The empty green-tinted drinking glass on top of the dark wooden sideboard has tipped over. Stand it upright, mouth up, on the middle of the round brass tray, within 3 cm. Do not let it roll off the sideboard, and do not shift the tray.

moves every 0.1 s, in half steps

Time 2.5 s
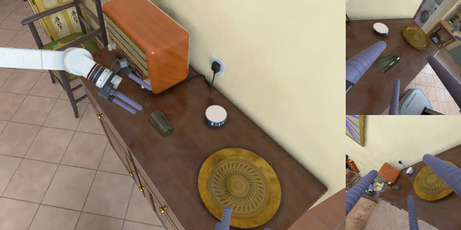C555 R536650283527507596596500473116e487630130 L472668381579552469507441420106e325616380

L527534495480506531500
L527536495482506532500
L527536497486506533500
L522536497488504532500
L518532498492502527500
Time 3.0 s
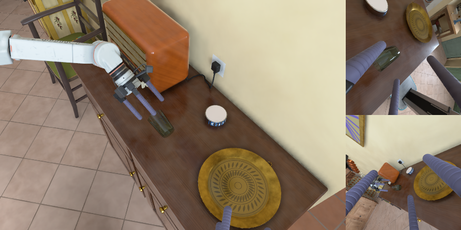C555 R536650283527507596596500473116e487630130 L480679380559568456523434429106e348610383

L511522500495500519500
L504512499498500512500
L500504500500500506500
hold
L498496499
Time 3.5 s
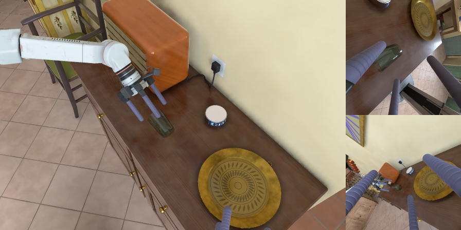C555 R536649283527507596596500473116e487630130 L481681380553572454528435430106e356608382

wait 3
L496498499
hold
L496496499
hold
hold
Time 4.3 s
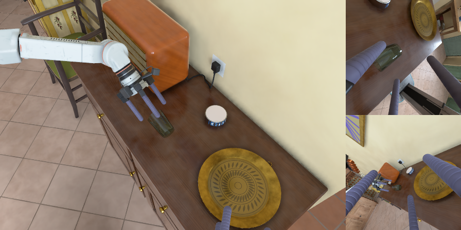C555 R536650283527507596596500473116e487630130 L481681380553572455528435430106e356608382

L498502499
L500512500
L504524501
L511544504
L513562505
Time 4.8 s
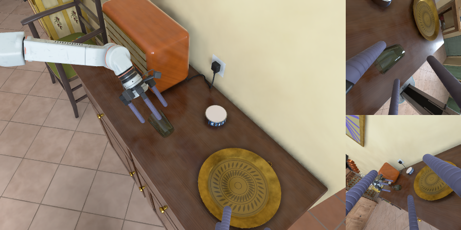C555 R535649283527507596596500473116e487630130 L482687381553572454528435430106e359611382

L513564505
L511552506
L505536504
L502522501
L500508500
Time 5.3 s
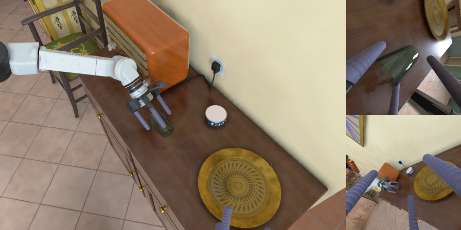C555 R536650283527507596596500473116e487630130 L485700382553572454528435430106e364618382

hold
hold
L498498499500500500460
L498498499500500500460
L498498499500500500460
